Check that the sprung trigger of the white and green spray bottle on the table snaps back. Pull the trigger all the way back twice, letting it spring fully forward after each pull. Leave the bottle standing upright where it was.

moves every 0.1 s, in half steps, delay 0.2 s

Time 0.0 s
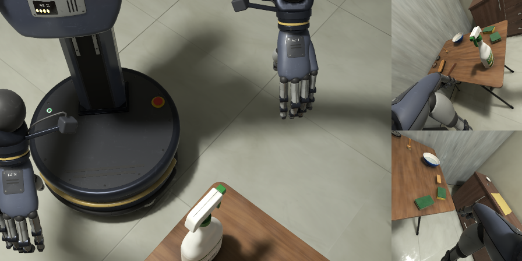C560 R424739344500600500508500400096t515488623i521606624m504606625r487607622l472604602e346695398 L541735410500600500492500600096t515512623i521394624m504394625r487393622l472396602e553743489

hold
Lm500502500
Li498500500m500519499r500511501l500502501
Li496500500m500544485r500542494l502524507
Li495500500m501555462r502563467l506554496
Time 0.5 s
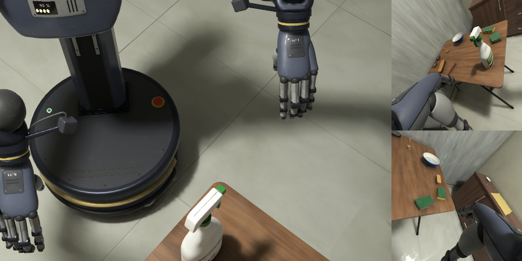C560 R424739344500600500508500400096t515488623i521606624m504606625r487607622l472604602e346695398 L541735410500600500492500600096t515512623i521394624m504395625r487393622l472396602e553743489

Lm502541456r503551448l507561468
Li498500500m502517469r502523457l505538455
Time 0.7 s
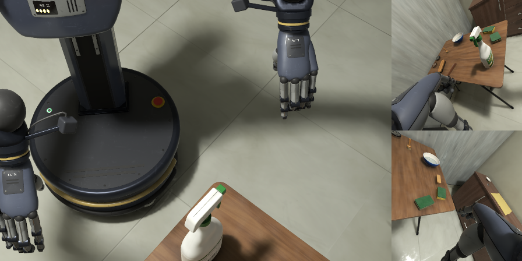C560 R424739344500600500508500400096t515488623i521606624m504606625r487607622l472604602e346695398 L541735410500600500492500600086t515512623i518395624m504428617r487423620l473411608e553743489

R500500500 Lm501504488l501511465
Lm500501494l500500486
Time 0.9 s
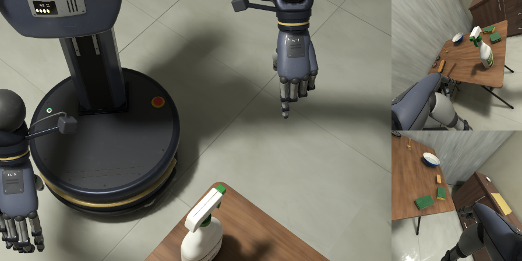C560 R424739344500600500508500400096t515488623i521606624m504606625r487607622l472604602e346695398 L541735410500600500492500600072t515512623i516396624m505455585r490460580l478459586e553743489

Lt500499500i500501500m500500496r500499495l500499494
L495502492494494502500t500491501i500509501
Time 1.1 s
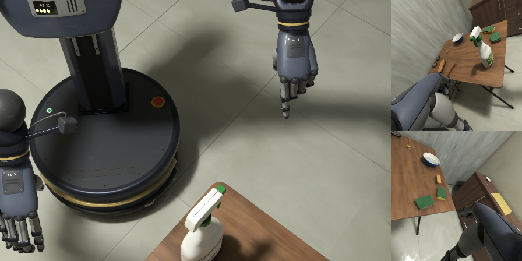C560 R424739344500600500508500400096t515488623i521606624m504606625r487607622l472604602e346695398 L541736410500600500492500600072t515512623i515395624m506456579r490461571l478462564e553743489

L486506478484482505500t500490503i500510503m500500498l501499497
L482508469479474508500t500474503i500525503m500500497r500500497l501500497
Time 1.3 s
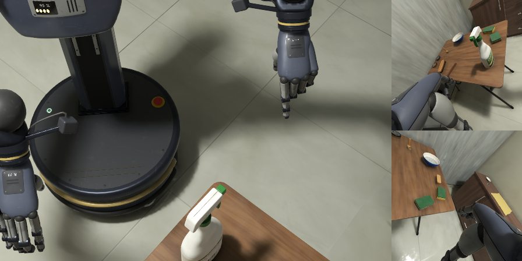C560 R424739344500600500508500400096t515488623i521606624m504606625r487607622l472604602e347695398 L541736409500600499491501600070t515511623i516396624m506456575r490460568l478461561e553743489

L480510465478474510500t500493501i500508501m500500499r500500499l500500499
L480510465478474510500t501480500i501520500m500500498r500500498l500500499
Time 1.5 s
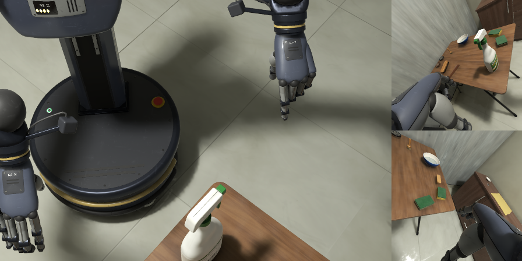C560 R424739344500600500508500400096t515488623i521606624m504606625r487607622l472604602e347695398 L539736406498600492483507598059t515504625i515403626m506456574r490460566l479461560e552745489

L481510467477474508500t501469496i502530495m500500497r500500497l500500498
L480510468477474508500t500511498i500488498m500500501r500500501l500500501
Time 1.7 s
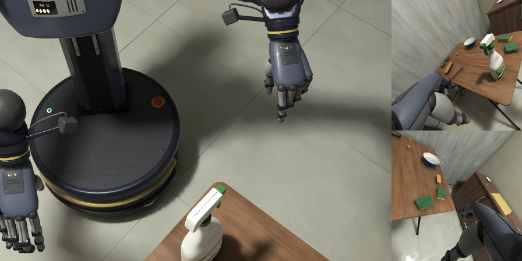C560 R424739344500600500508500400096t515488623i521606624m504606625r487607622l472604602e347695398 L537738402495599484473514595042t515493626i515415627m506456573r490460565l479461559e551748489

L480510468477472508500
L480510468477472508500i499472499
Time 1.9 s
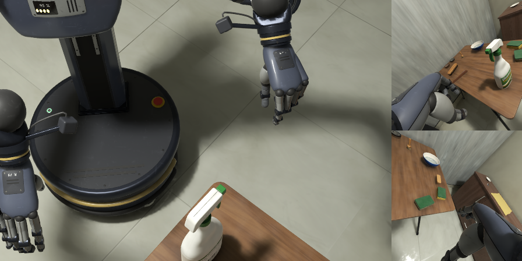C560 R424739344500600500508500400096t515488623i521606624m504606625r487607622l472604602e347695398 L535739398494597475463522590013t516474625i517435626m506456571r490460563l478461557e550750489

L478510469477474508500m500500501
L477510472477474508500
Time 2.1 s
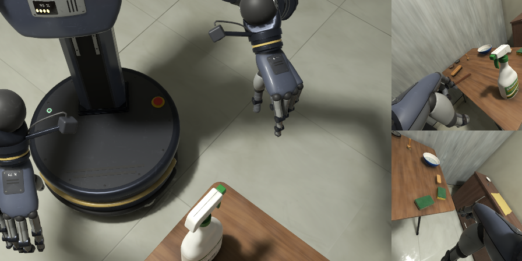C560 R424739344500600500508500400096t515488623i521606624m504606625r487607622l472604602e347695398 L533740394495594466453528584049t515497625i516409626m506456574r490460565l478461559e549753488

L477510472477474508500
L476510473477474508500
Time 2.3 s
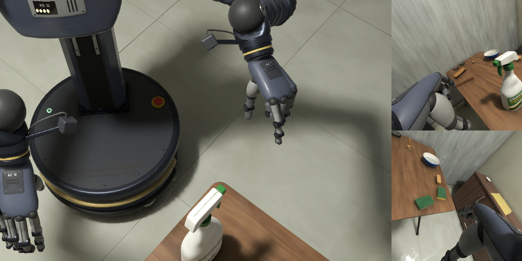C560 R424739344500600500508500400096t515488623i521606624m504606625r487607622l472604602e347695398 L530741390496590457444533576056t515502624i515405625m506456574r490460566l478461559e547755487

L476512473477474508500
L474512474477472508500
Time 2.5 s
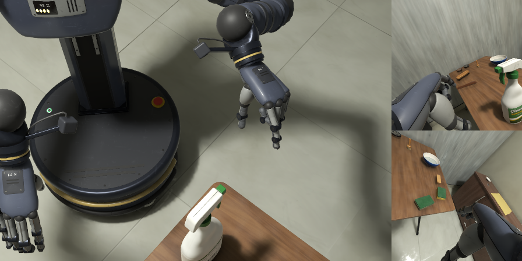C560 R424739344500600500508500400096t515488623i521606624m504606625r487607622l472604602e347695398 L528742387498586449435538566057t515503624i515404625m506457574r490460566l478461559e546758485

L473510477477472508500
L473510479477474508500
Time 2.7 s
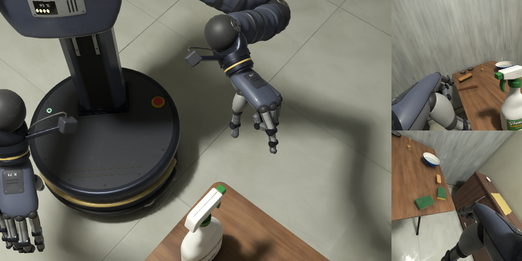C560 R424739344500600500508500400096t515488623i521606624m504606625r487607622l472604602e347695398 L525743384501581441428541556057t515503624i515404625m506457574r490460566l478461559e544761482

L473510479475474506500
L471510481475472506500
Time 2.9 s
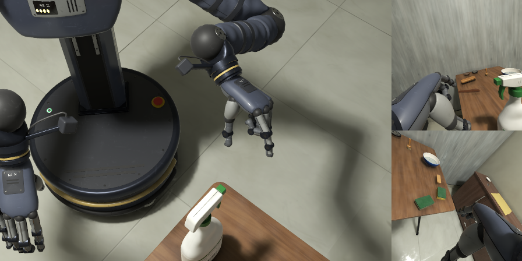C560 R424739344500600500508500400096t515488623i521606624m504606625r487607622l472604602e347695398 L523744381505576435421543544057t515503624i515404625m506457574r490460566l478461559e541765477

L469510482475472506500e449540457
L469510484475474506500e448538462
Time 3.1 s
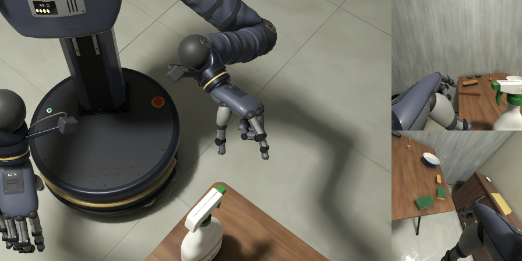C560 R424739344500600500508500400096t515488623i521606624m504606625r487607622l472604602e347695398 L520744378510569429416545532057t515503624i515404625m506457574r490460566l478461559e536770473

L469510484475474506500e443538463
L467510485475472509500e440536462
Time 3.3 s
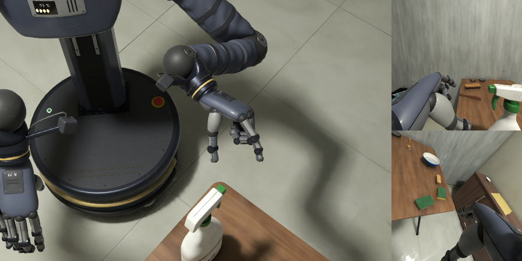C560 R424739344500600500508500400096t515488623i521606624m504606625r487607622l472604602e347695398 L516745376516563424413545519057t515503624i515404625m506457574r490460566l478461559e530774468

L465510487475472509500e431536466
L465510487475474506500e412544473
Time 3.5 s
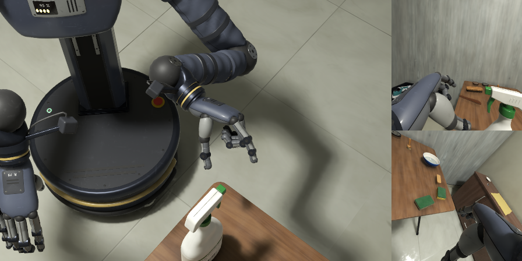C560 R424739344500600500508500400096t515488623i521606624m504606625r487607622l472604602e347695398 L513746375522556420410543505057t515503624i515404625m506457574r490460566l478461559e524779464

L466512488475474506500e394548482
L465512489475474506500e389542485
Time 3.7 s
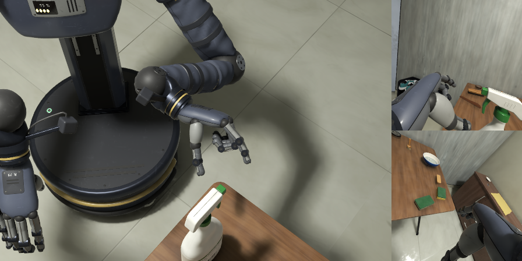C560 R424739344500600500508500400096t515488623i521606624m504606625r487607622l472604602e347695398 L510747373529549418409540492057t515503624i515404625m506457574r490460566l478461559e517782460

L465510489475472506500e407524481
L464510488474472507500
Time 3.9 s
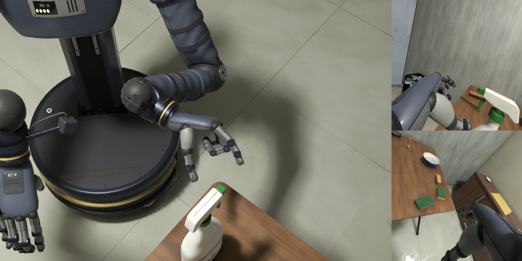C560 R424739344500600500508500400096t515488623i521606624m504606625r487607622l472604602e347695398 L506748372536542417409536479057t515503624i515404625m506457574r490460566l478461559e505788458

L464508488473474506500
L464510488474474507500
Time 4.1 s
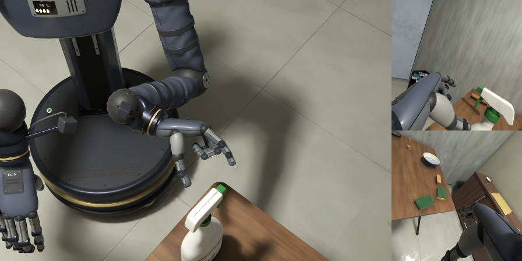C560 R424739344500600500508500400096t515488623i521606624m504606625r487607622l472604602e347695398 L502749370544535417411532466057t515503624i515404625m506457574r490460566l478461559e494791456

L463508486474474507500
L463510486475474506500
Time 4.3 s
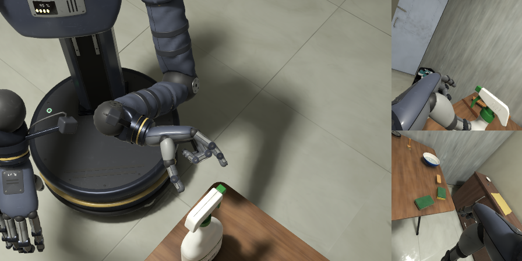C560 R424739344500600500508500400096t515488623i521606624m504606625r487607622l472604602e347695398 L499750369551527419415526455057t515503624i515404625m506457574r490460566l478461559e488791453

L464510485475474506500
L463508483475474509500e462476455
